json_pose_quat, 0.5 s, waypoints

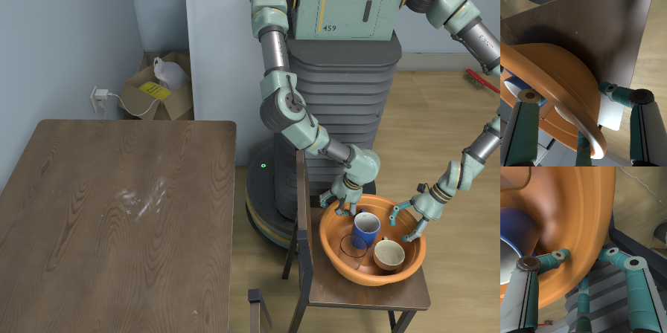R 358 12 544, -21 -15 -97, -78 -57 26, 46, tips 0 -31 147, 26 15 147, -26 15 147. L 436 214 517, 19 -48 -86, -31 80 -52, 52, tips 0 34 146, 30 -17 147, -29 -17 147. Camera 1195 -261 1603, -69 0 -73, 0 100 1
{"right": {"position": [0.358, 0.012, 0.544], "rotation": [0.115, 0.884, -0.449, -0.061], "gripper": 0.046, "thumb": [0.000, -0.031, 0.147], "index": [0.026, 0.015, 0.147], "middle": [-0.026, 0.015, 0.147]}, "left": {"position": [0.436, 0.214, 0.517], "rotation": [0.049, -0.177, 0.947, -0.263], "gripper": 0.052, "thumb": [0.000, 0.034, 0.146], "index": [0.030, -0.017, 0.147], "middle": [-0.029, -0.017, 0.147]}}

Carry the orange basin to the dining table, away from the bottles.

{"right": {"gripper": 0.032, "thumb": [0.000, -0.030, 0.147], "index": [0.017, 0.010, 0.147], "middle": [-0.017, 0.010, 0.147]}, "left": {"gripper": 0.035, "thumb": [0.000, 0.025, 0.146], "index": [0.021, -0.012, 0.147], "middle": [-0.022, -0.013, 0.147]}}
